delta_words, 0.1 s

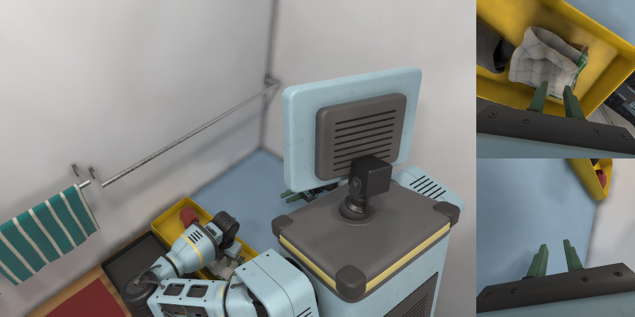R 230 1015 802, -74 67 8, -67 -74 9, 30. L -29 1028 517, -3 100 -8, 87 -1 -49, 30. Base. Camera 1099, 2 70 72, 100 -2 0

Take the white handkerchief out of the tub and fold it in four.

R right 0 L right 5 away 4 tipaway 1 ccw 9 open 3 B500500500
